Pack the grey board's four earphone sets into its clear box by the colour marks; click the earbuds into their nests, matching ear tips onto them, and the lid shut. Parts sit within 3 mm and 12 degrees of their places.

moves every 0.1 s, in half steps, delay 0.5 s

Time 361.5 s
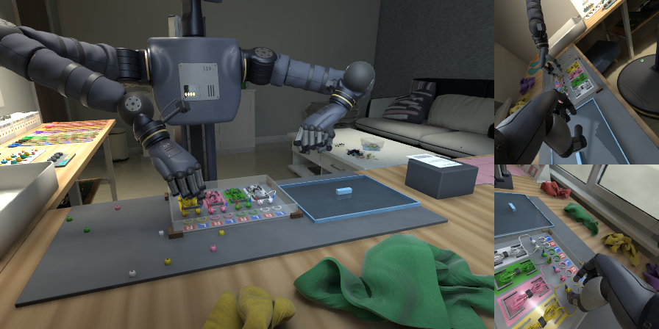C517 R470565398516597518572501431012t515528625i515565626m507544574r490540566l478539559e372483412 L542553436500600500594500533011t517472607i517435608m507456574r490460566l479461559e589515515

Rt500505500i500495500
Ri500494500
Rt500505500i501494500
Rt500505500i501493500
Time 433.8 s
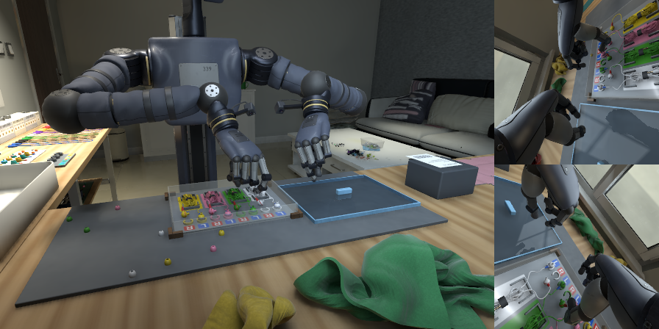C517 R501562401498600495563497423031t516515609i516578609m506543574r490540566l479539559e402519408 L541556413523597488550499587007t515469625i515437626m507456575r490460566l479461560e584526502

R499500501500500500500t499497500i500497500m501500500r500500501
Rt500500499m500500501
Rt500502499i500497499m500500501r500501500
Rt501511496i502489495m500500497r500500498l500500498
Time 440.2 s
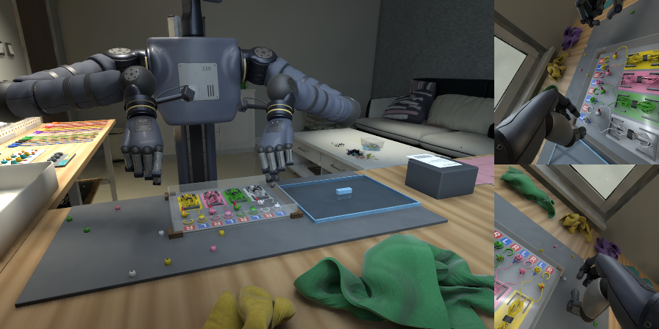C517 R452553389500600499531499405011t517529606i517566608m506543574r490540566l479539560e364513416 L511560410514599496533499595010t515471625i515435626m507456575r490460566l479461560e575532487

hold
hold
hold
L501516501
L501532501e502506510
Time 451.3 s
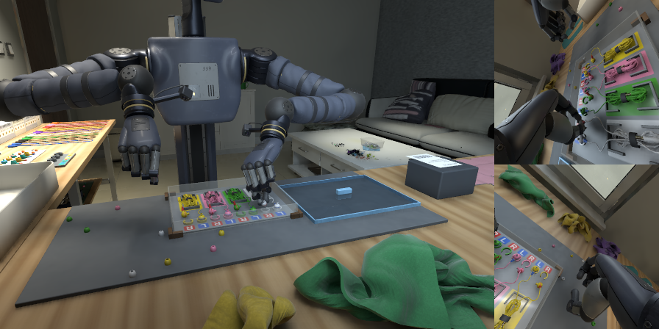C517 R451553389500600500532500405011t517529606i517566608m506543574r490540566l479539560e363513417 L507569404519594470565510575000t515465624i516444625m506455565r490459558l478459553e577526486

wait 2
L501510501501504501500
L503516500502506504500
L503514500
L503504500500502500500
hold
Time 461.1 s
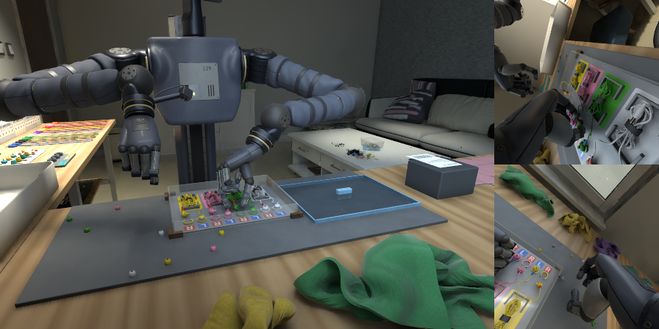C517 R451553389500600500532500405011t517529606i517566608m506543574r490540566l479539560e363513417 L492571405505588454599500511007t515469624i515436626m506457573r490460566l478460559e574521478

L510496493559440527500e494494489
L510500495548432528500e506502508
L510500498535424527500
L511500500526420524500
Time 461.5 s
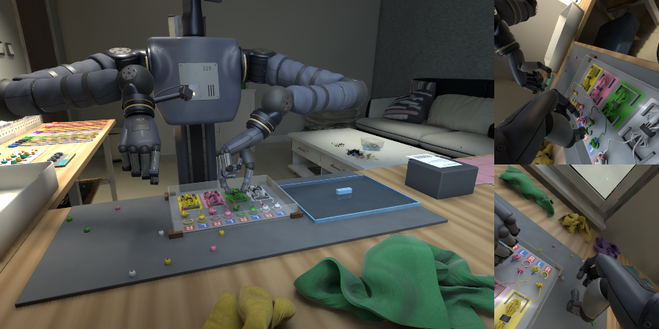C517 R451553389500600500532500405011t517529606i517566608m506543574r490540566l479539560e363513417 L492562405505594466598502520010t515471624i515435626m506457574r490460566l479461560e574517475

L510502501519418523500
L506502503515428519500
L503500503511446515500
L504500501506468508500
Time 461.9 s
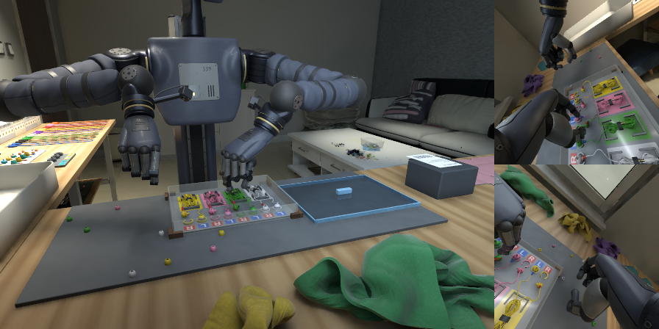C517 R451553389500600500532500405011t517529606i517566608m506543574r490540566l479539560e363513417 L493561405490599507580504560010t515471624i515435626m506457574r490460566l479461560e572516473

L503500500503486503500
hold
L499500501500500500500
hold
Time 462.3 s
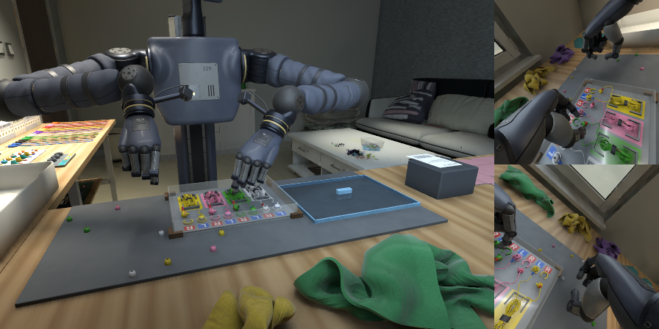C517 R452553389500600500532500405011t517529606i517566608m506543574r490540566l479539560e363513417 L494561405468594510534502594010t515471624i515435626m506457574r490460566l479461560e576517479

L500500500
hold
hold
L493514490
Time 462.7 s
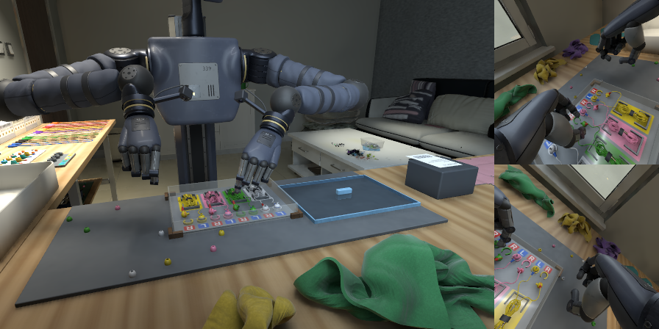C517 R451553389500600500532500405011t517529606i517566608m506543574r490540566l479539560e363513417 L495561405463593508520500598010t515471624i515435626m506457574r490460566l479461560e577519481

L487528482
L488536486
L495536493
L500536500e497508500
L501532501e499508501
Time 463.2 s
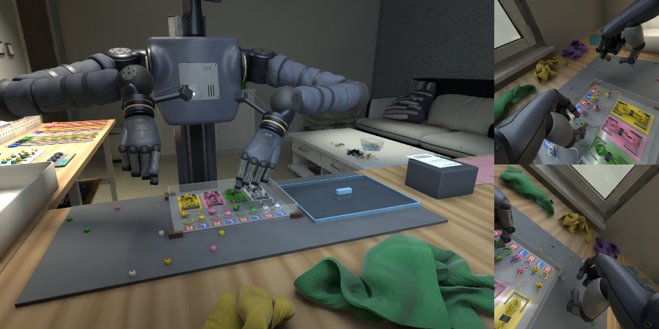C517 R451553389500600500532500405011t517529606i517566608m506543574r490540566l479539560e363513417 L494561405463593507520500598010t515471624i515435626m506457574r490460566l479461560e577519481

L500518500
L500506500
hold
hold
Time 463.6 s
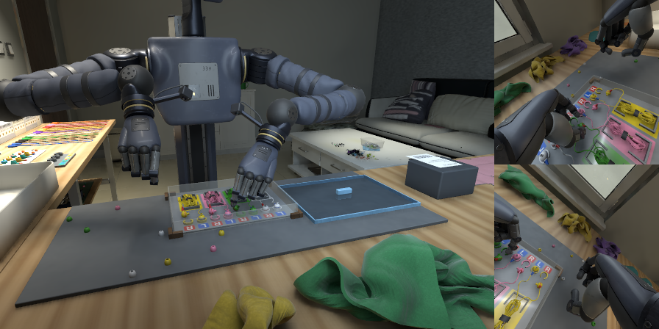C517 R451553389500600500532500405011t517529606i517566608m506543574r490540566l479539560e363513417 L492569403463593508520500598010t515471624i515435626m506457574r490460566l479461560e574522479

Lt500496500i500505500
Lt500495500
Li500506500
Lt501496500i501506500
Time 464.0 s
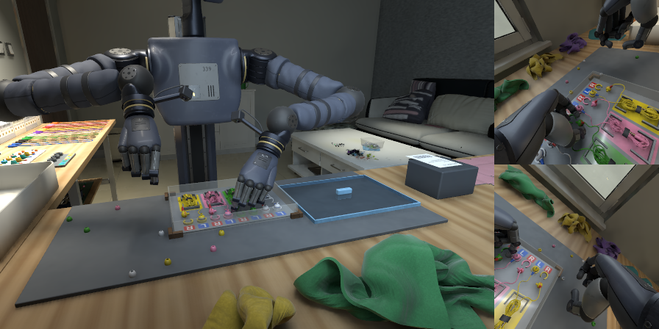C517 R451553389500600500532500405011t517529606i517566608m506543574r490540566l479539560e363513417 L492572403463593508520500598010t515471624i515435626m506457574r490460566l479461560e574524479

Lt501496500i501506500
Lt500499500i500503499
Lt500495498i501507497m500500498r500499498l500500498
Lt500494498m500500497r500500497
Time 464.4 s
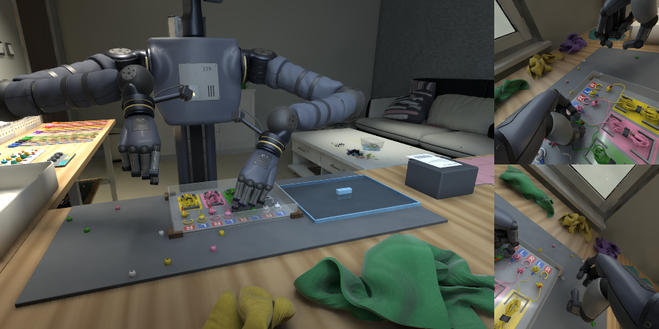C517 R451553389500600500532500405011t517529606i517566608m506543574r490540566l479539560e363513417 L493572403463593508520500598005t515468624i515439626m506457574r490460566l479461560e574524479

Lt501491498i501508498m500500497l501500497
Li501507498m500500497r500500497
Lm500500497r500500497l501500498
Lt501493498m500500497r500500497l500500498
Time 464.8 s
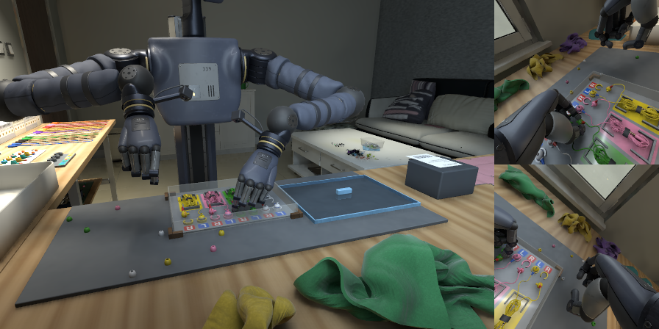C517 R451553389500600500532500405011t517529606i517566608m506543574r490540566l479539560e363513417 L493572403463593508520500598003t515467625i516442626m506456574r490460566l479461560e574523479

Lm500500497r500499498l500500498
hold
L500498500m500500497r500499498l500499499
L500494500500502497500
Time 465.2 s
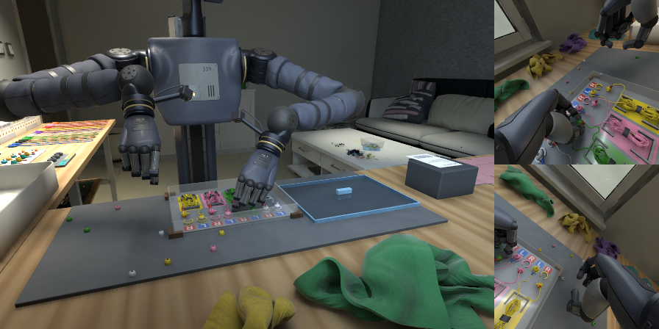C517 R452553389500600500532500405011t517529606i517566608m506543574r490540566l479539560e363513417 L493572403463593508520500598001t514466625i516443626m506456570r490460562l479461556e574524479

L497488500492510485500
L493484499485520469500r499499499l500499499
L490486499474532452500
L491490498463544436500
L494496495455548434500
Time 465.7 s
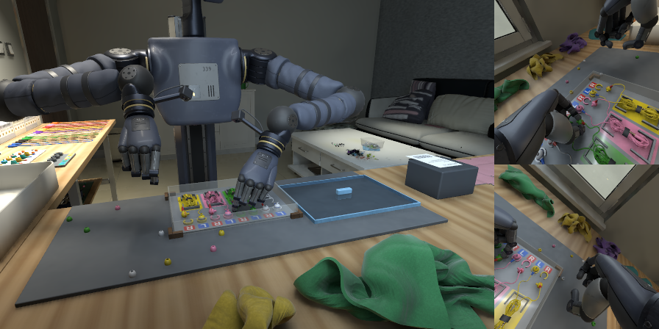C517 R451553389500600500532500405011t517529606i517566608m506543574r490540566l479539560e363513417 L493572403463593508520500598002t514466625i516443626m506456566r491459559l479460554e574523479

L500500492452548440500
L501504493460540455500e497492494
L503504494470528470500
L503502497484514485500
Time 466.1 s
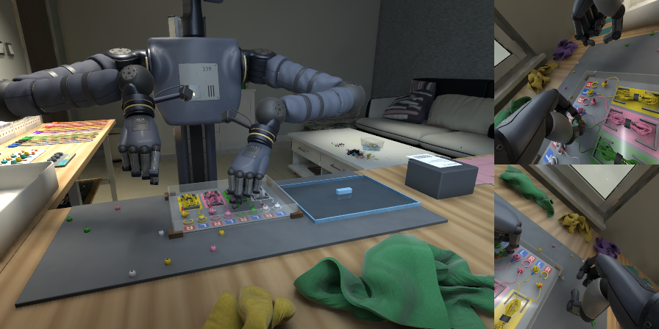C517 R451553389500600500532500405011t517529606i517566608m506543574r490540566l479539560e363513417 L492569402490600498538506592002t514466625i516443626m506456565r490459558l478459553e572520475

hold
hold
hold
hold
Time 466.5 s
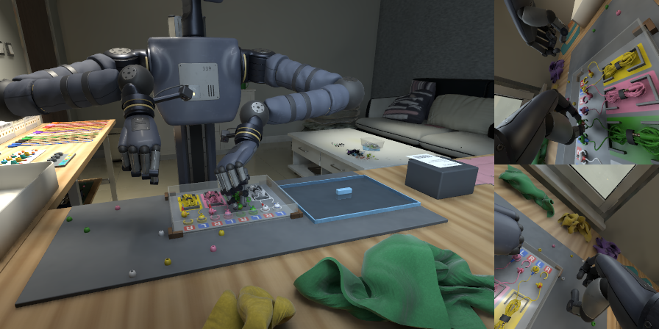C517 R452553389500600500532500405011t517529606i517566608m506543574r490540566l479539560e363513417 L493569399523591465569511572002t514466624i516443626m506456565r490458558l478459553e570517470

Lt502492498i501506498
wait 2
L501502499504492504500
L501506496507484507500
L500510497505486507500
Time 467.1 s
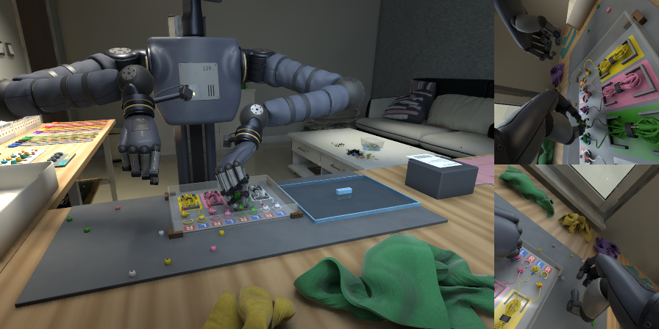C517 R451553389500600500532500405011t517529606i517566608m506543574r490540566l479539560e363513417 L494569399525588460572511569002t514466625i516443626m506456565r490458558l478459553e570517471

L500512500503492506500
L500508500501496501500
L500502500
hold
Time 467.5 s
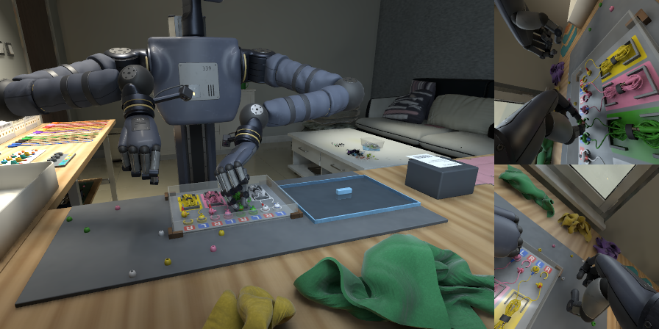C517 R451553389500600500532500405011t517529606i517566608m506543574r490540566l479539560e363513417 L494569398525589462569511572001t515466624i516443626m506456565r490458558l478459553e570517471

hold
Lt500496499i500503499
Lt501500500i500501500
Lt500502500i500499500
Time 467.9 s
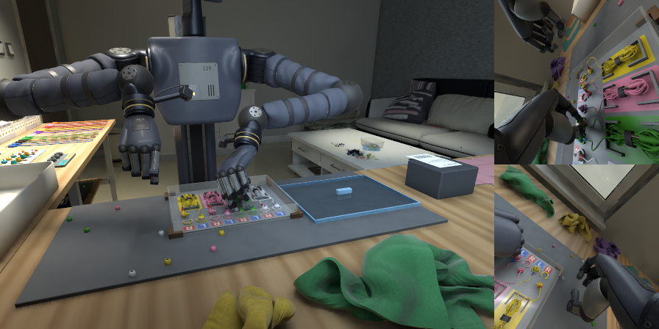C517 R452553389500600500532500405011t517529606i517566608m506543574r490540566l479539560e363513417 L494571398525591466564511576001t515466625i516443625m506456565r490458558l478459553e569519470

Lt500503500i500497500
Lt500504500i500496500
Lt500503500
Lt500501500
hold
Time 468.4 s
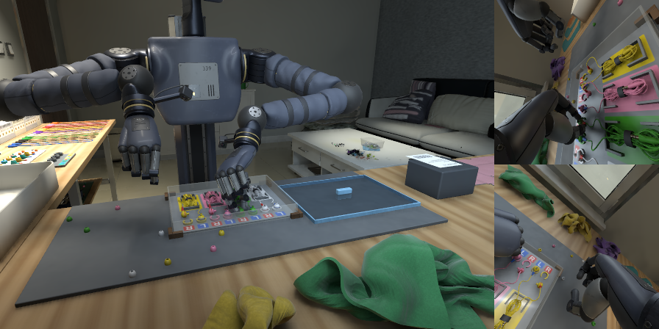C517 R451553389500600500532500405011t517529606i517566608m506543574r490540566l479539560e363513417 L494571398525590466564511576002t515467625i516443626m506456565r490458558l478459553e569519470

hold
hold
L500496500
L500480500t500503500i499497500m500501503r500500502l500501502
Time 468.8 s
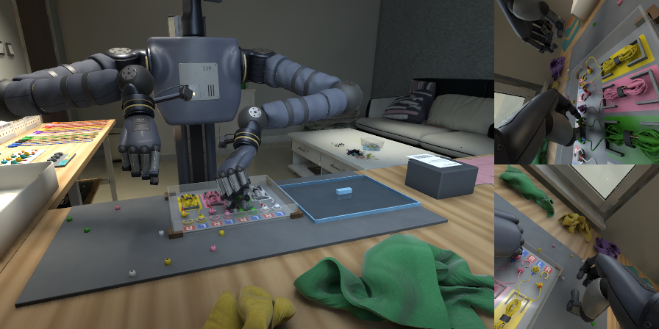C517 R451553389500600500532500405011t517529606i517566608m506543574r490540566l479539560e363513417 L494571398525591466564511576007t515469625i516439626m506456565r490458558l478459553e569519470

L501464499501502501500t500502500m500500505r500500504l501502503
L507454501506512503500m500500504r500501503l501502503
L514454502512524505500m500500502r500500502l501502503
L523470505519536506500m500500502r500500502l500500502
L527488503523544508500m500500502r500500502l500500502e525454520
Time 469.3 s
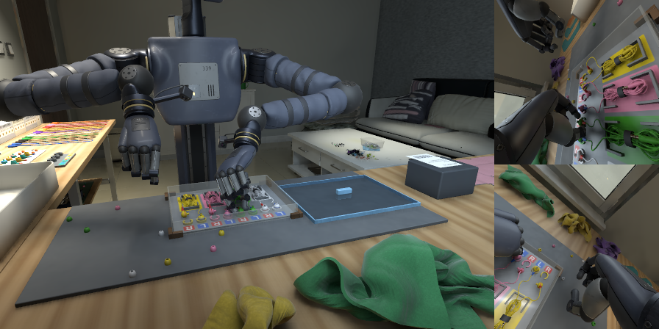C517 R451553389500600500532500405011t517529606i517566608m506543574r490540566l479539560e363513417 L494571398525591466564511576008t515470625i516438626m506456565r490458558l478459553e569519470

L528494502523548510500m500500502r500500502e516484518
L530496500524550509500m500500502r500500502l501500502e505508507
L530498500526552507500m500500502r500500502e491520492
L528500502528556505500m500500502
